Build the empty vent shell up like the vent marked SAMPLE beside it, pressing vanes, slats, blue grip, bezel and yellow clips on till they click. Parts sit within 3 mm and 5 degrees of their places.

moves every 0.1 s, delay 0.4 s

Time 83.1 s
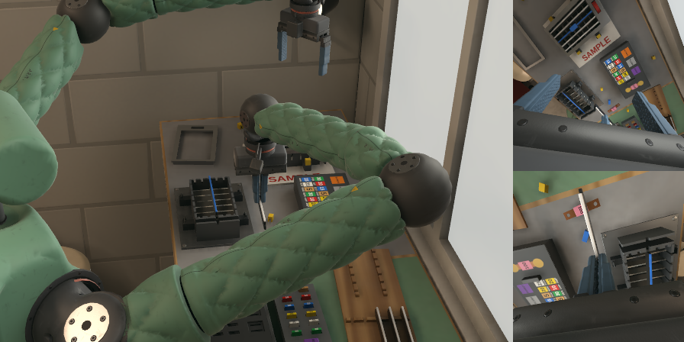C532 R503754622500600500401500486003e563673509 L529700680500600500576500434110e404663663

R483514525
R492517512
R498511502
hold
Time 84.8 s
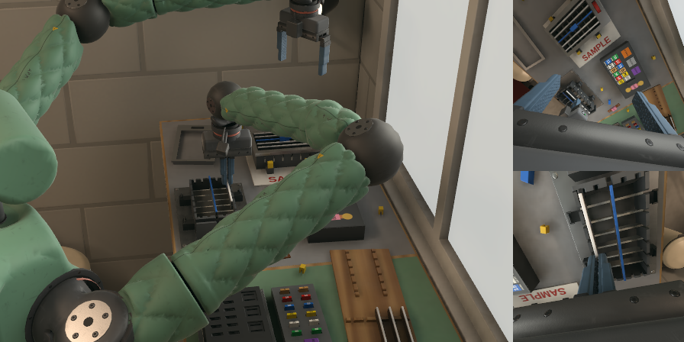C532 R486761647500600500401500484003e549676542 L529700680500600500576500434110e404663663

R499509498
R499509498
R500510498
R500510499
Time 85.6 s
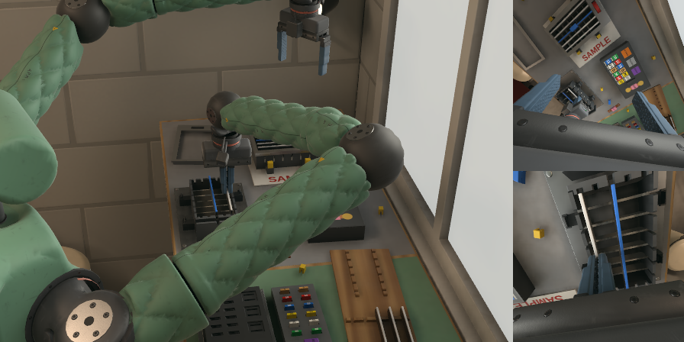C532 R486768647500600500401500484003e550679543 L529700680500600500576500434110e404663663

R499502498
R499499498
R499498499
R499497499
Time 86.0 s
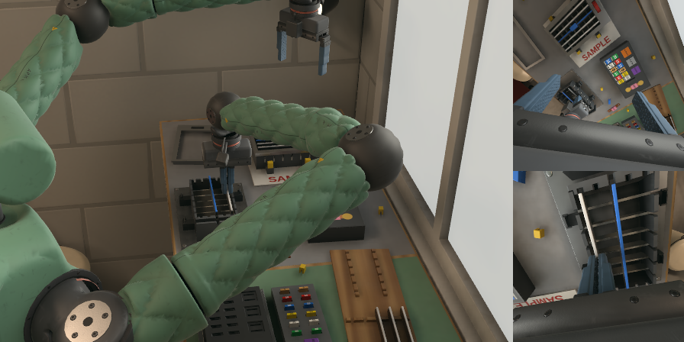C532 R486768647500600501401500484003e550679544 L529700680500600500576500434110e405663663

hold
hold
hold
R499497499500500500510
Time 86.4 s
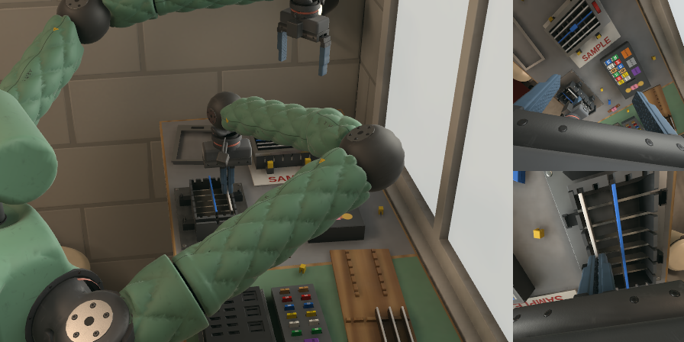C532 R486768647500600500401500484003e550680543 L529701680500600500576500434110e405663663

R499497499500500500507
hold
hold
R500494497e499500502
R502484495
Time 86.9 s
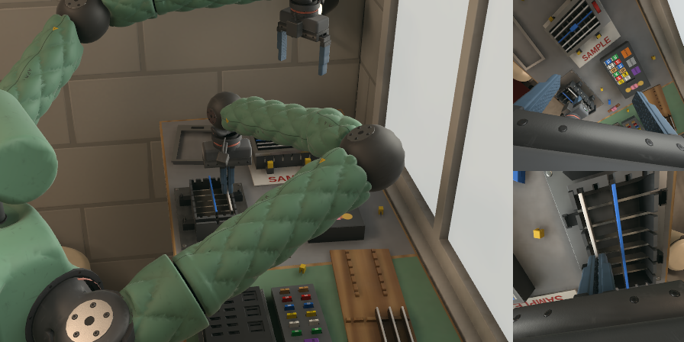C532 R486768647500600501401500484003e551679543 L529700680500600500576500434110e404663663

R510477485
R521479470
R531486457500501500503
R536493450500502500500e524503450
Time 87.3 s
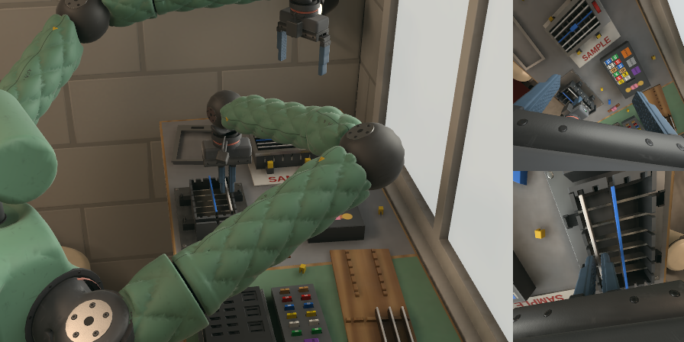C532 R486767647500600500401500484010e550678543 L529700680500600500576500434110e404663663

R536498449e523505447
R536499449499501500500e522509446
R536499450499501500500e519510446
R537499449500502500500
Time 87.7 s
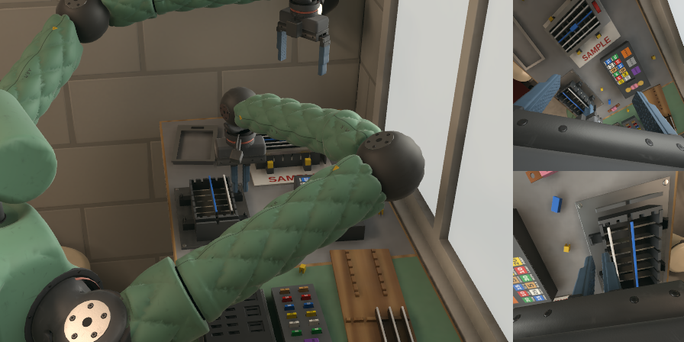C532 R496759633500600501401500485013e556675529 L529700680500600500575500434110e404663663

R537499448
R536499449499501499500e512515442
R536498450499501499500e508514443
R536498450499502500500e505516442
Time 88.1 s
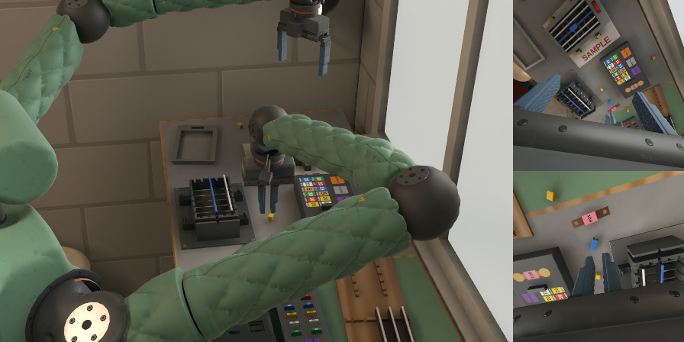C532 R511759612500600501401500487013e565676504 L529700680500600500576500434110e404663663

R536499450e503519441
R536499449e500521441
R536499449500501499500e497523442
R536498449500502499500e494525443
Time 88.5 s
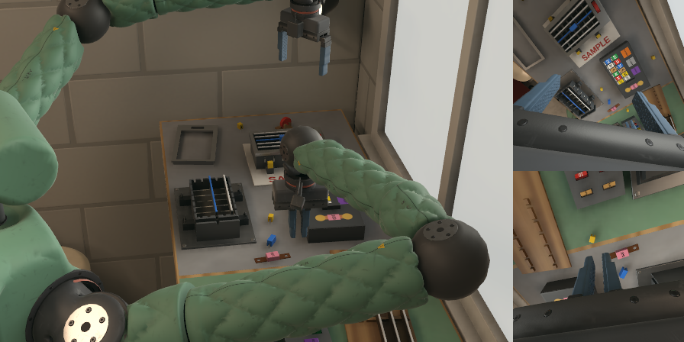C532 R528759590500600501401500489013e571681476 L530700680500600500576500434110e404663663

R536498449e491525446
R536499449499502500500
R536499450
R533501454
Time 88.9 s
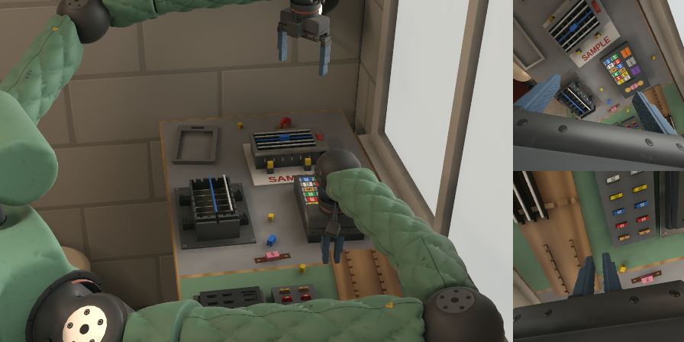C532 R544759568500600501400500491013e570690448 L530700680500600500576500434110e404663663

R526507463499501499500
R518518475
R508524488e498508494
R502524496500500500500e501504502
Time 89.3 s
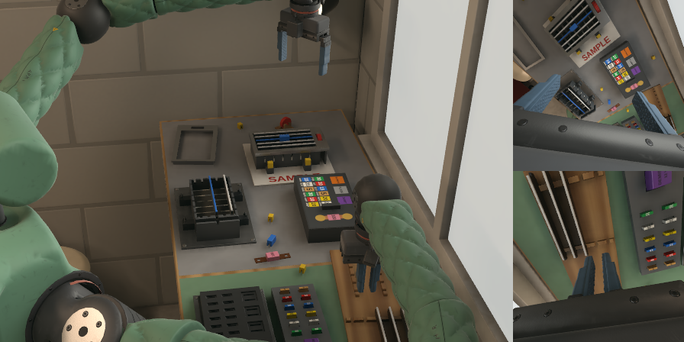C532 R558759549500600501400500493013e565702423 L529700680500600500576500434110e404663663

R499515500e502500504
R499507500
hold
hold
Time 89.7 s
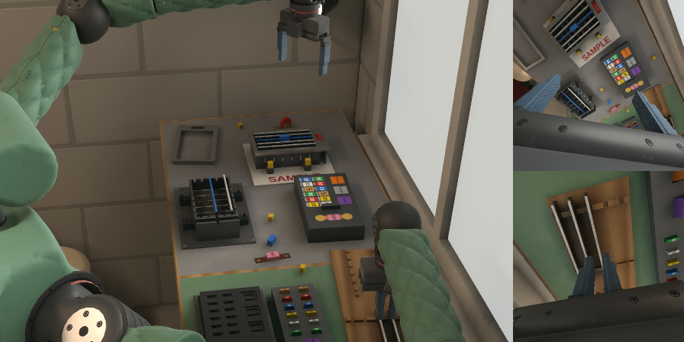C532 R566767538500600500400500494013e561711412 L530700680500600500576500434110e404664663

hold
hold
hold
R497498501
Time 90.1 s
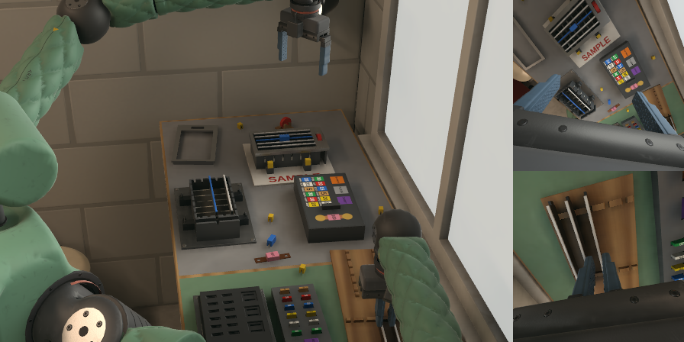C532 R566771538500600500400500494013e561711411 L530700680500600500576500434110e404664663

hold
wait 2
R499505500
R498512500500501500500
R498514500
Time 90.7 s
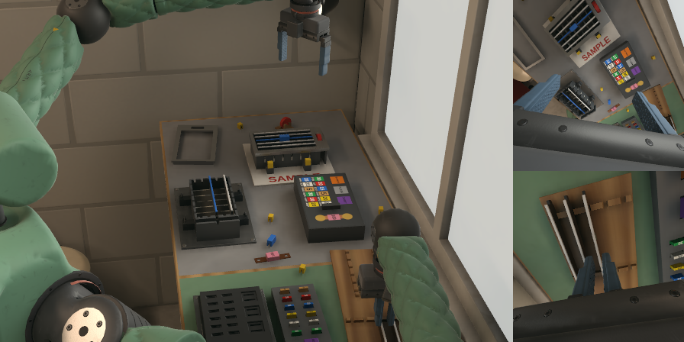C532 R566771538500600500400500494013e561711412 L530700680500600500576500434110e404664663

R499512500
R499506500
R499501500500500500487
hold
hold
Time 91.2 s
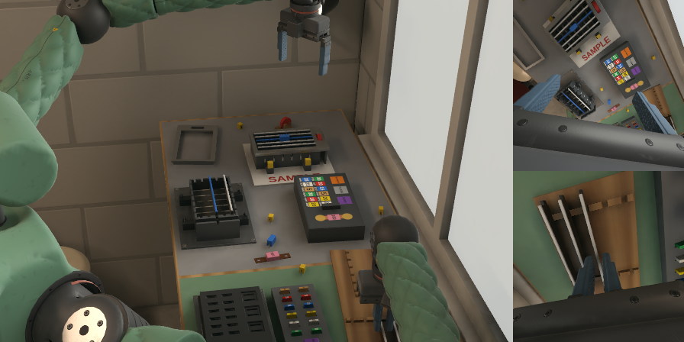C532 R566774538500600500400500495013e561712412 L530700680500600500576500434110e404664663

hold
R498497500
R498487500
R499475500
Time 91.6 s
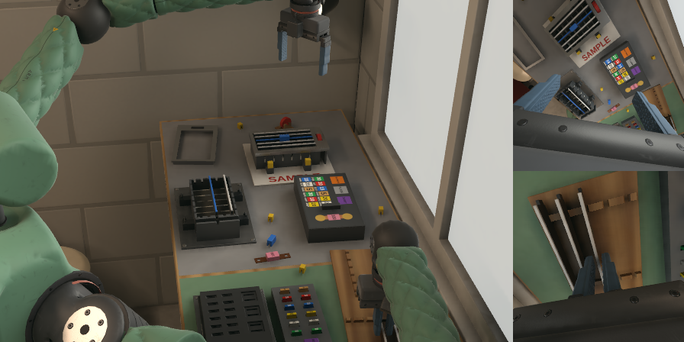C532 R566777538500600500400500495004e561712412 L530700680500600500576500434110e404664663

R499463501
R496456503
R487458514e507478520
R478466526499499499500e512472532
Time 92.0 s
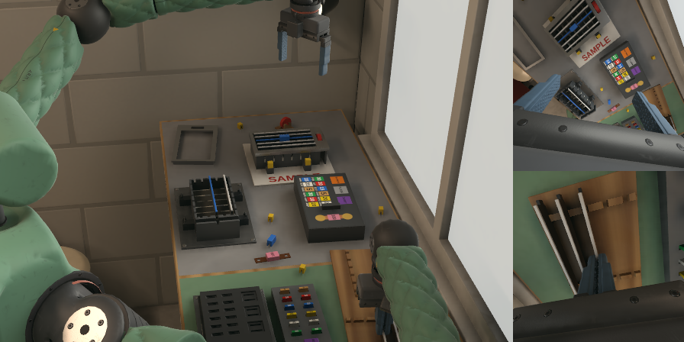C532 R566776538500600500400500495003e561712412 L530700680500600500576500434110e404664663

R469481538e515468545
R464493545500499500500e516471552
R461498550501498501500e515471559
R461499549e513475559
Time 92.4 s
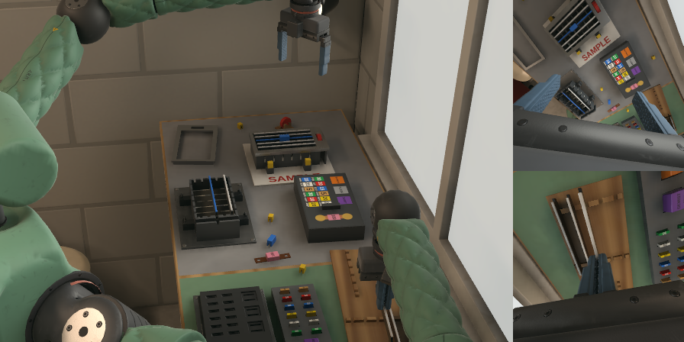C532 R564759541500600501400500495003e562707414 L529700680500600500576500434110e404664663

R461498548500499500500e510475564
R460498549500498500500e508477567
R461498548e505481564
R460499550501499500500e502482568
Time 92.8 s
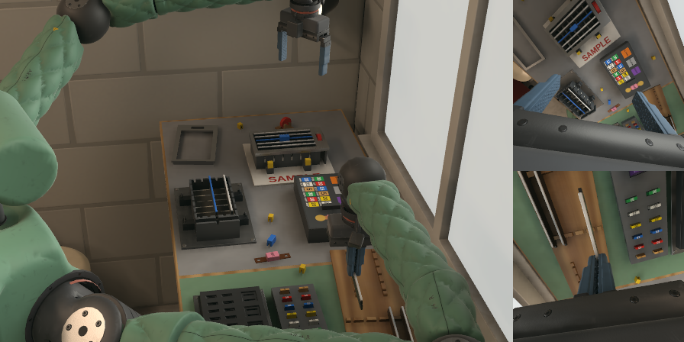C532 R550755559500600500400500492003e568694434 L530700680500600500576500434110e404663663

R460499549501499500500e498484568
R460498550501498500500e495487569
R461498548e492489567
R461498549500499500500
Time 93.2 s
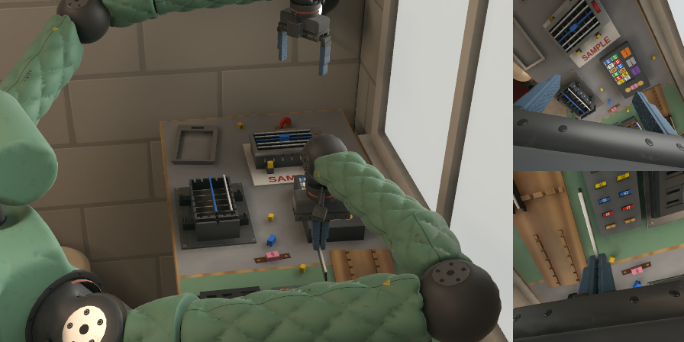C532 R534755579500600499400500490003e570684460 L530700680500600500575500434110e404663663

R460498549500499500500
R460499549501498500500e485497565
R461499549501498500500e481497564
R460498550e478499564
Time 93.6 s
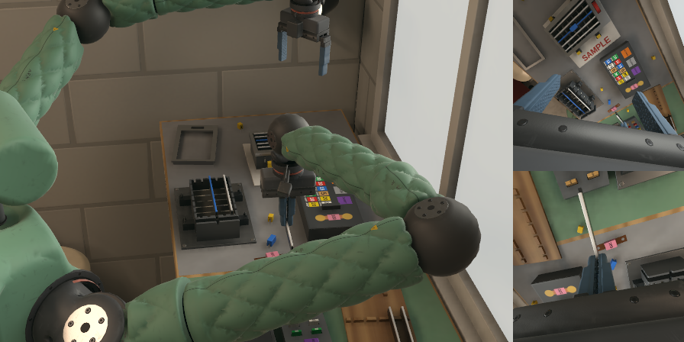C532 R519755598500600500401500489003e568676487 L530700680500600500576500434110e404663663

R461498549501499500500e477503561
R462499547501498500500e476505558
R466503541e477508552
R472508534e480511544
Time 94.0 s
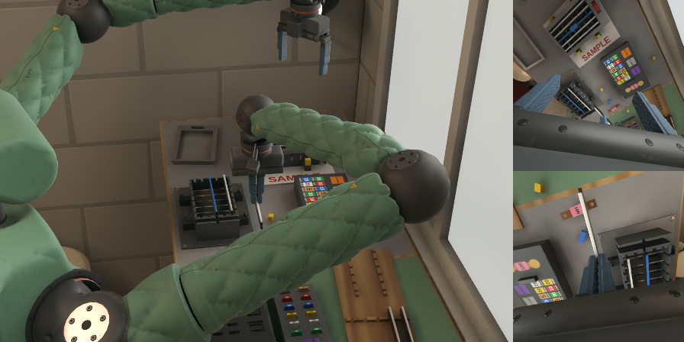C532 R501755621500600500401500486003e561672514 L530700680500600500576500434110e404663663

R483514521e489515530
R492516509e496515518
R498511501e500512509
R500503499500499500500e501508505
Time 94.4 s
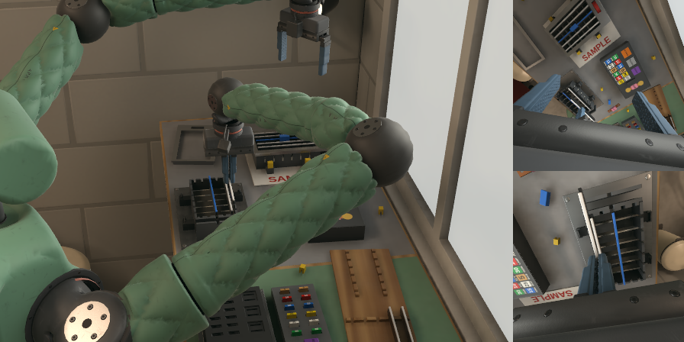C532 R485756641500600500401500484003e551672537 L529700680500600500576500434110e404663663

hold
R500498499500500500500
R500499499
R500503499
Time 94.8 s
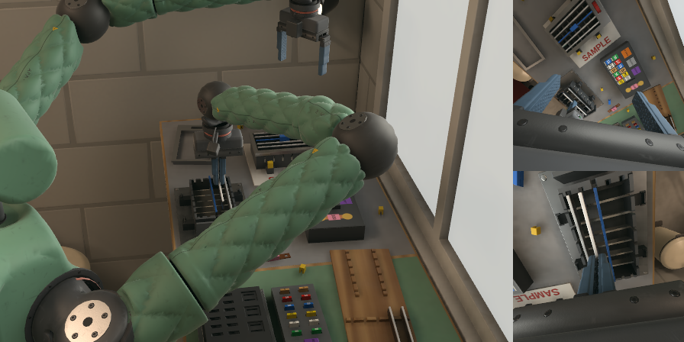C532 R481762647500600500401500484003e547674544 L529700680500600500575500434110e404663663

R500508498500499500500
R501510497
R501510497
R500509497
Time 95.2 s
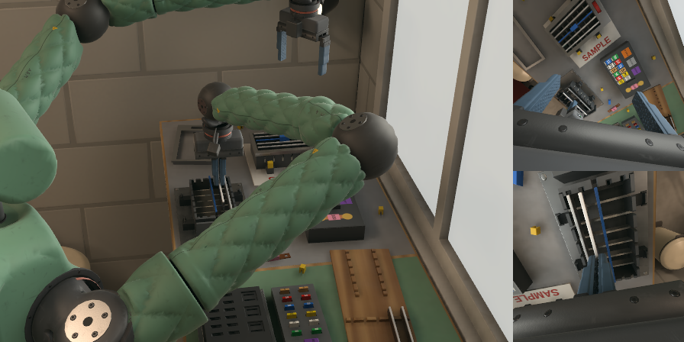C532 R481762647500600500401500484003e547675545 L529700680500600500576500434110e404663663

R500509498
R500509499
R500511499
hold
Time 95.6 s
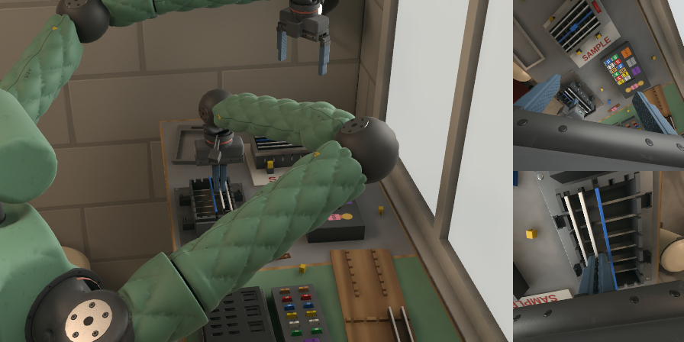C532 R481767646500600500401500483003e548677545 L529700680500600500576500434110e404663663

hold
R500506499
R500502499
R500499499
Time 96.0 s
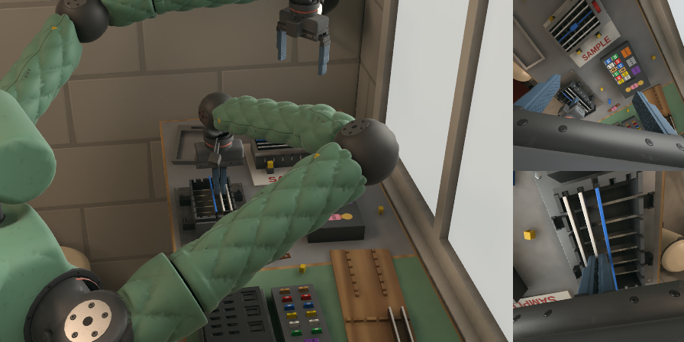C532 R481768646500600500401500483003e548678545 L529700679500600500576500434110e404663663

R500497499
hold
hold
hold
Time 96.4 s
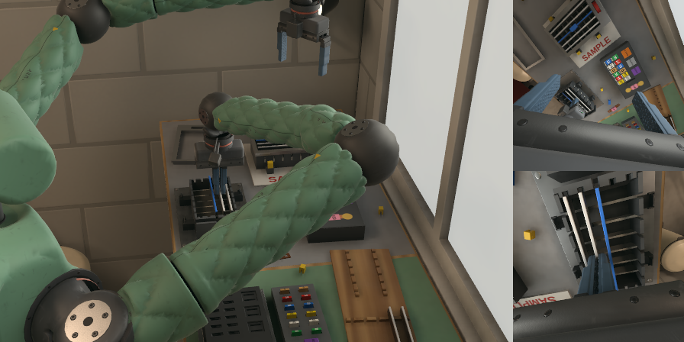C532 R481768646500600500401500483003e549678545 L529701680500600500576500434110e405663663

hold
R500497499500500500510
R500497499500500500506
hold
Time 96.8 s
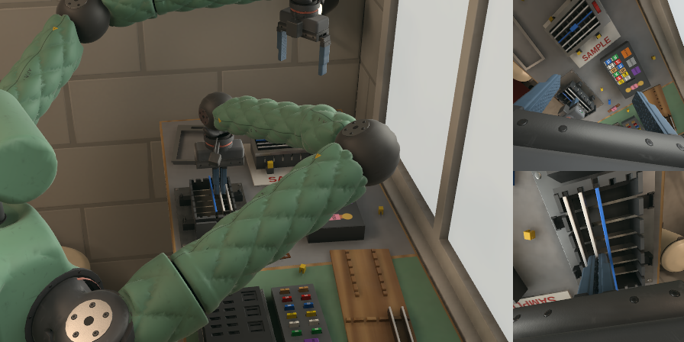C532 R481768646500600500401500483003e549678545 L529700680500600500576500434110e404663663

hold
R500496498
R502488496
R506478492
R517477478500501500500e511493476
R529482462500501500505e520495460
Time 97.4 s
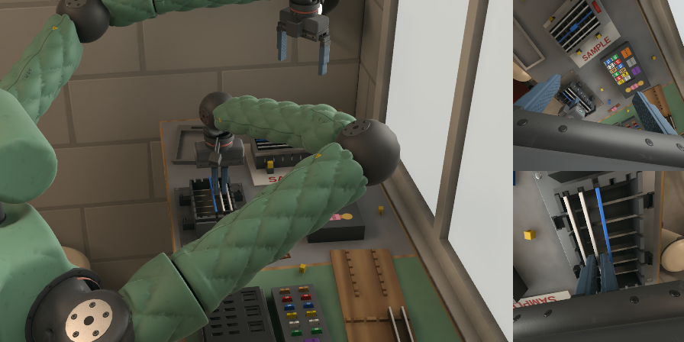C532 R481767646500600500401500483008e549678545 L529700680500600500576500434110e404663663

R538490452500501500500e526502450
R542496449500501500500e527507445
R543500448500502500500e525510443
R542499449e523511442
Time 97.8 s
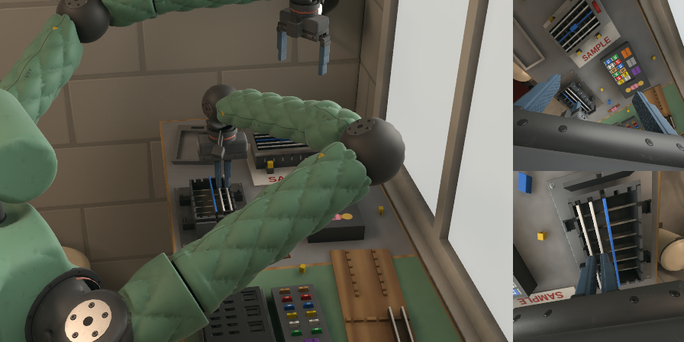C532 R483762644500600500401500483008e551674539 L529700680500600500575500434110e404663663

R541498450499502500500e520512443
R541499449e517513441
R540499450e513515442
R540498450500501499500e511517440
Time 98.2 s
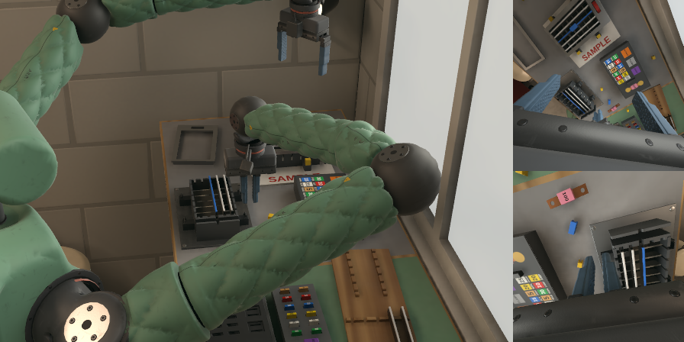C532 R502759622500600501401500486013e562674514 L529700680500600500576500434110e404663663

R540499451499502500500e508518441
R540499451499502500500e505519441
R540498451e502521442
R540498450500502499500e498521442
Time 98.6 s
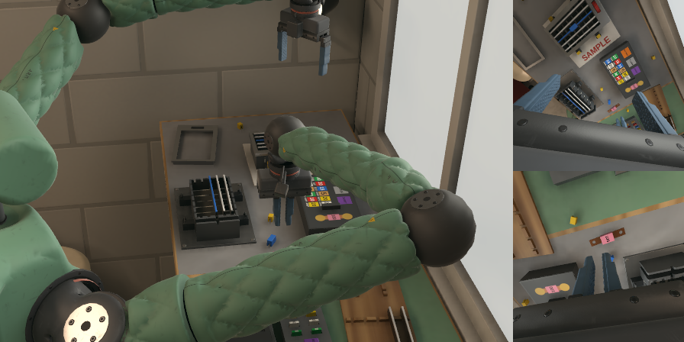C532 R520759600500600501401500487013e569678486 L530700680500600500576500434110e404663663

R541498449
R540498451
R540499451499501500500e491526449
R540499451499502500500e488523452
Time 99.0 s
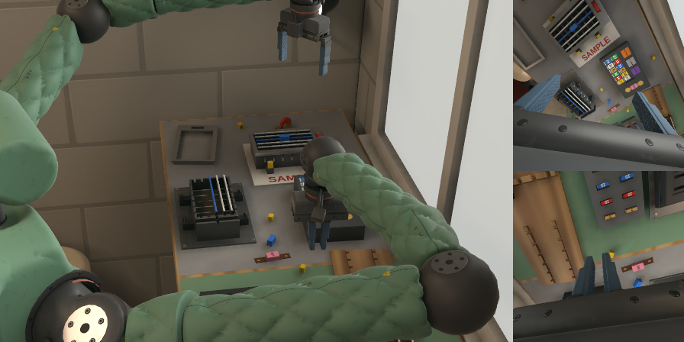C532 R535759582499600501401500490013e571686459 L530700680500600500576500434110e404663663

R540499452
R536502456499502499500
R526512467
R515522480
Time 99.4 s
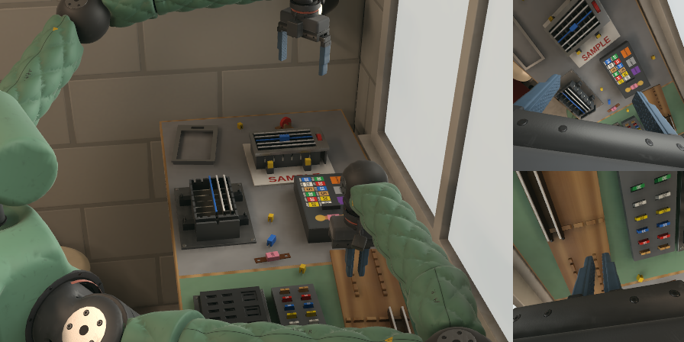C532 R555759558500600501400500492013e568697432 L530700679500600500576500434110e404663663

R506524492
R502522498500500500500
R499512500
hold
